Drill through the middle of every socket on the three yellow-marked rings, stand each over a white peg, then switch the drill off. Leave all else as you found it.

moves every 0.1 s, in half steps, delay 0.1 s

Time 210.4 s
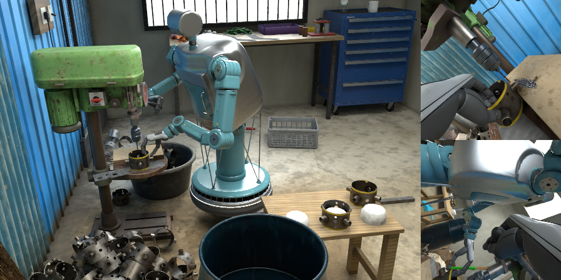C523 R416675771498551414561432459000t512551620i519546624m503551627e454638855 L411709711463592491590538520016t515469624i521438625m504438625e502674663

L492504459502588499500e455398357
L487508462502582499500e425386383
L483512465501574498500t500497500i500502500m500502500
L481514470501562498500t500495500i500504500m500504500
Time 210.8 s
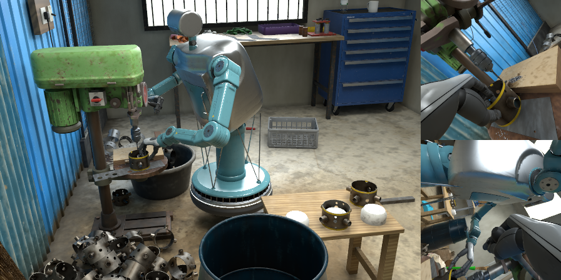C523 R416675771498551414561432459000t512551620i519546624m503551627e454638855 L410710704464592514585538463015t515469624i521438625m504438625e494654634

L482512474502548499500i500504500m500504500
L489508485501528498500t500496500i500505500m500505500
Lt500496500i500505500m500502500
Lt500496500i500505500m501500500
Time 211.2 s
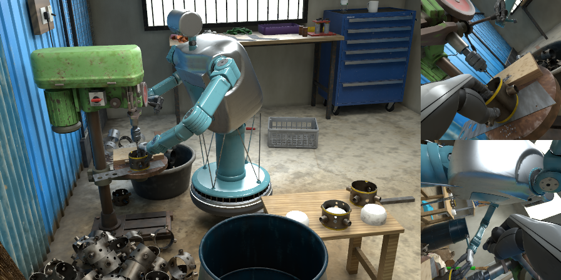C523 R416675771498551414561432459000t512551620i519546624m503551627e454638855 L407713699474592528562538431007t515464624i521442625m504441625e477637629

Lt500496500i500505500m500499500
Lt500495500i499500500
Lt500497498i499504498m500502499
Lt501491496i499509496m500505498
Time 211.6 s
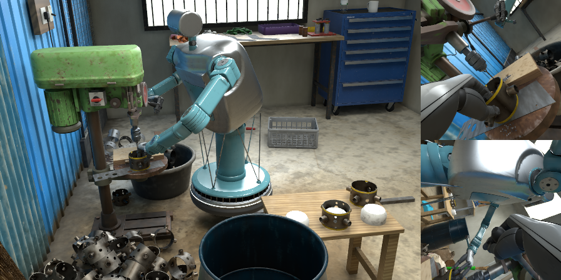C523 R416675771498551414561432459000t512551620i519546624m503551627e454638855 L407713698475593528562537431003t515461625i522444626m504441626e476636629

L498498501501500502500t502485494i499513495m501507498
L498496501504500505500t502485494
L499494498509500508500t501490496i499507497m500502499
L500492494509500508500
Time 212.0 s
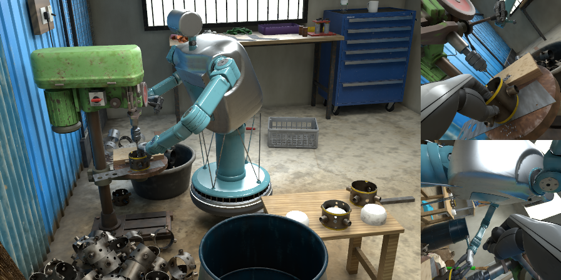C523 R416675771498551414561432459000t512551620i519546624m503551627e454638855 L407713698474592529562539431000t515460624i521447625m505444625e477637629

Rt504505498 L499492490507498508500
L502492491506484507500t502488496m500503498
L507492494506466505500t503487495i500508497m500505498
L511492501503450503500t503485495i500509497
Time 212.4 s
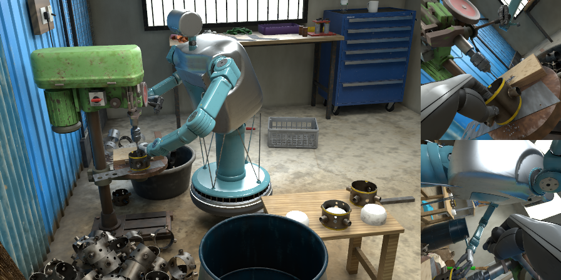C523 R416675771498551414561432459000t512551620i519545624m503551627e454638855 L406712697468589532563545437001t514460624i520447625m504442625e484642628

L511492509501440502500t504484494i500510496m500506497e615602563
L512494519499430502500e607604597
L509492531499422504500e592606639
L507496538499418504500e575598674
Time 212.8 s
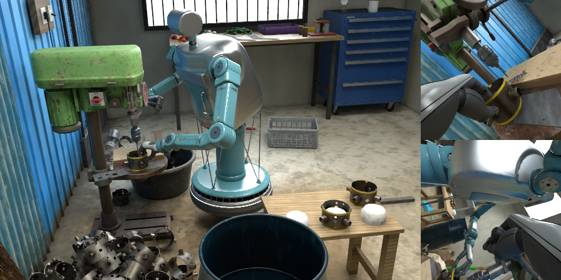C523 R416675771498551414561432459000t512551620i519545624m503551627e454638855 L408711698458589519580546462000t514460624i521447625m504443625e505662640

L503494539499418504500e547572691
L496494537499422502500e514544678
L492494536499428502500e487520658
L491496532499440504500e472506630
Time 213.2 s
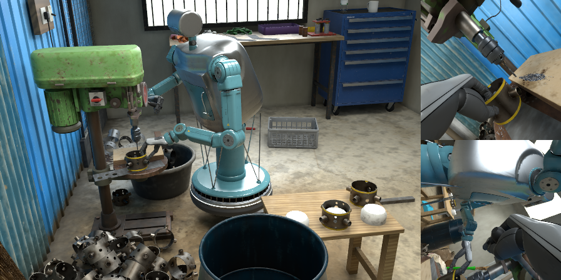C523 R416675771498551414561432459000t512551620i519545624m503551627e454638855 L409711704455589490587546518000t514460624i522447625m504443625e515677676

L492496528499452504500e465496590
L493496517499472502500e470496545
Rt503505498 L496494507499490502500
hold
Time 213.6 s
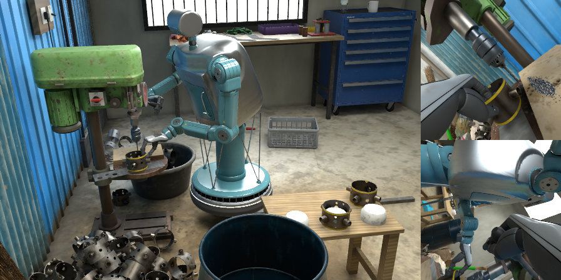C523 R416675771498551414561432459000t512551620i519545624m503551627e454638855 L408711709460588475576547545000t514460624i522447625m504443625e509677695

hold
Rt503505499
hold
L499498502
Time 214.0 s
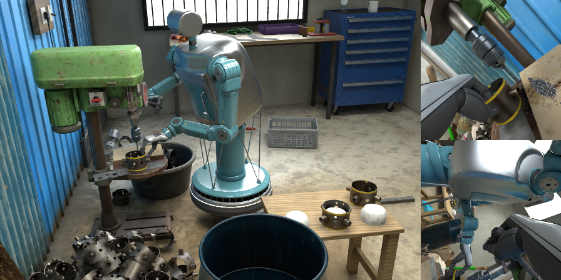C523 R416675771498551414561432459000t512551620i519545624m503551627e454638855 L407711709460588474575548547000t514460624i522447625m504443625e509677696

hold
hold
hold
hold
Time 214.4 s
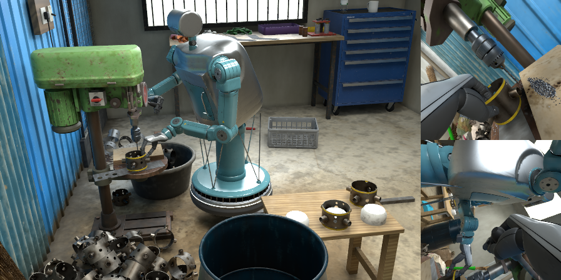C523 R416675771498551414561432459000t512551620i519545624m503551627e454638855 L407711709460588474575548547000t514460624i522447625m504443625e509677696

hold
hold
hold
hold
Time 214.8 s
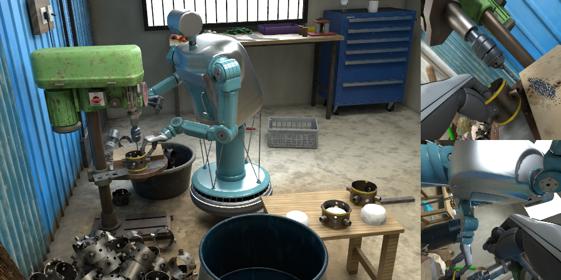C523 R416675771498551414561432459000t512551620i519545624m503551627e454638855 L407711709460588474575548547000t514460624i522447625m504443625e509677696

hold
hold
hold
hold
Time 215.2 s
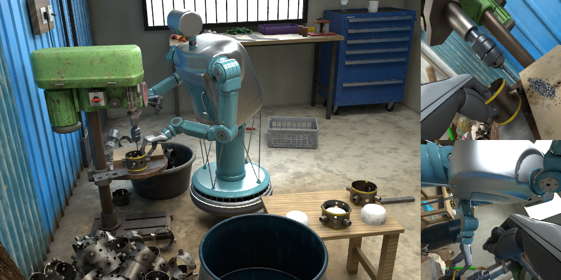C523 R416675771498551414561432459000t512551620i519545624m503551627e454638855 L407711709460588474575548547000t514460624i522447625m504443625e509677696

hold
hold
Lt505484494i499509497m501506497
L501498504499498502500
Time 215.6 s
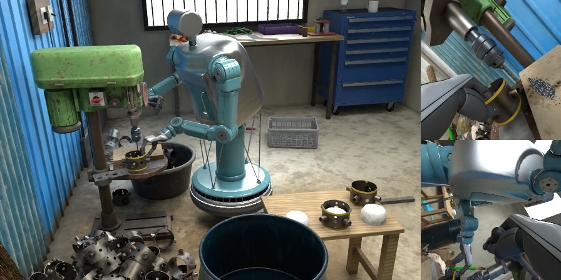C523 R416675771498551414561432459000t512551620i519545624m503551627e454638855 L407711709460588474575548547000t514460624i522447625m504443625e509677696

L500500515503490503500t504486495i499507497m500505497e486498510
L500500527507484504500t504487496m500505498e474496516
L499500530506486505500t504488496i499506497e473496514
L499502525i499506498m500504498e480498508
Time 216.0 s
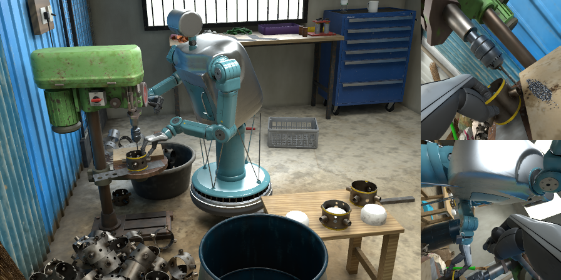C523 R416675771498551414561432459000t512551620i519545624m503551627e454638855 L407711712461588474571547553000t515460624i521447625m504443625e506677698

L499504517t503489496e485498498
L500506506e488500493
L501504502e494500493
hold
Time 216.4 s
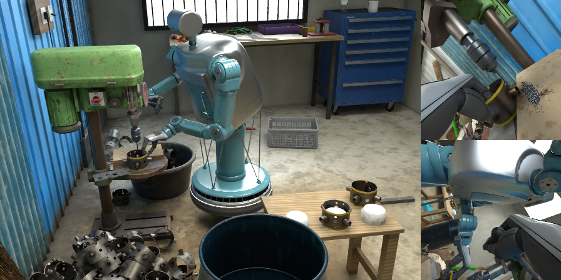C523 R416675771498551414561432459000t512551620i519545624m503551627e454638855 L407713715460588474569547555001t515460624i521446625m504443625e503676698

hold
Lt503490497
Rt502505498
hold
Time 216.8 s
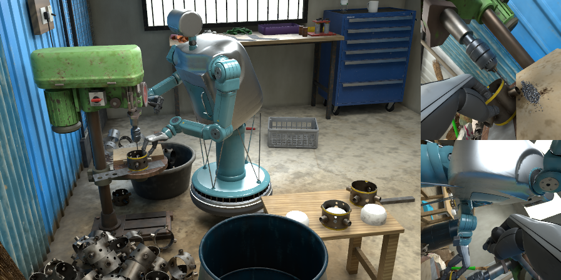C523 R416675771498551414561432459000t512551620i519545624m503551627e454638855 L407713715460588474569547555001t515460624i521446625m504443625e502676698

hold
hold
hold
hold
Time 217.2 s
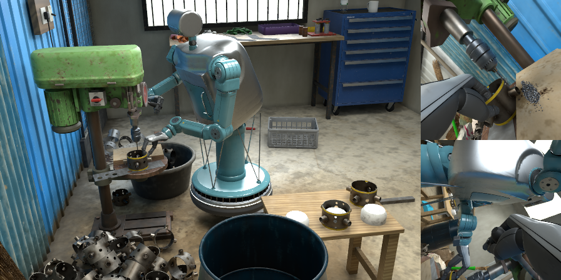C523 R416675771498551414561432459000t512551620i519545624m503551627e454638855 L407713715460588474569547555001t515460624i521446625m504443625e502676698

hold
hold
hold
hold
